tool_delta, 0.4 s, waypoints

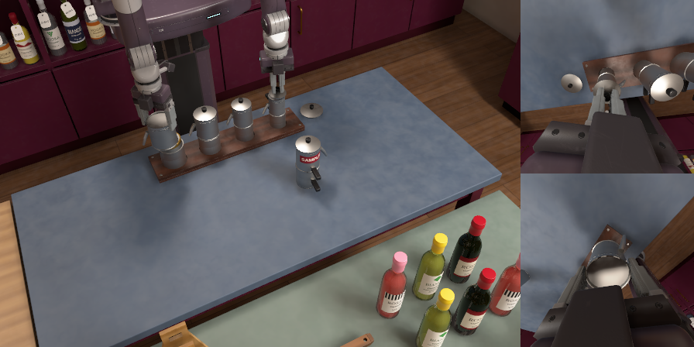R -335 951 1111, 0 100 0, -94 0 34, 75. L 3 975 1279, 0 100 0, -100 0 -9, 13. Base. Camera 1972, -4 73 69, 100 5 0

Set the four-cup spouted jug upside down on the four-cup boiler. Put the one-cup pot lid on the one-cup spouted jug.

R500499500500501500490 L484502512500500500487 B500500500
